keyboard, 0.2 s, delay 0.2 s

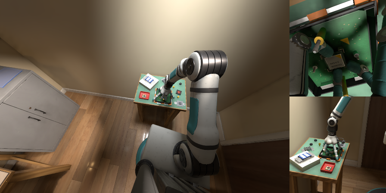R 180 820 491, -7 100 1, -15 -2 99, 35, tips 0 -26 132, 106 -35 135, 15 20 132, -15 21 133, -102 -33 138. Camera 834, 0 86 51, 100 0 0

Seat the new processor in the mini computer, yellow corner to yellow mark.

> z2 middle 2 2 0 ring -1 2 0
